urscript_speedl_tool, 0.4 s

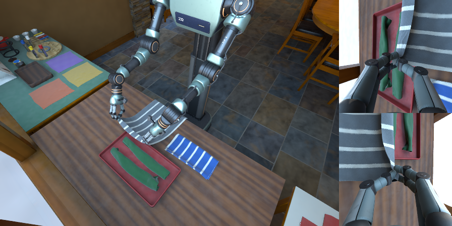R -314 820 608, -4 80 -60, -52 -53 -67, 0, tips 0 -4 142, 12 4 144, -12 7 144. L -124 814 449, -58 80 -18, 52 53 67, 0, tips 0 2 145, 12 -1 147, -12 -1 146. Base. Camera 1724, 0 78 62, 100 0 0

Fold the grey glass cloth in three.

speedl(in_tool([0.000, 0.000, 0.000, 0.00, 0.00, 0.00]), a=5) # right
rq_move(255) # right
set_thumb([0.000, 0.000, 0.000]) # right
set_index([0.000, 0.000, 0.000]) # right
set_middle([0.000, 0.000, 0.000]) # right
speedl(in_tool([0.000, 0.000, 0.000, 0.00, 0.00, 0.00]), a=5) # left
rq_move(255) # left
set_thumb([0.000, 0.000, 0.000]) # left
set_index([0.000, 0.000, 0.000]) # left
set_middle([0.000, 0.000, 0.000]) # left
set_base([0.000, 0.000, 0.000])
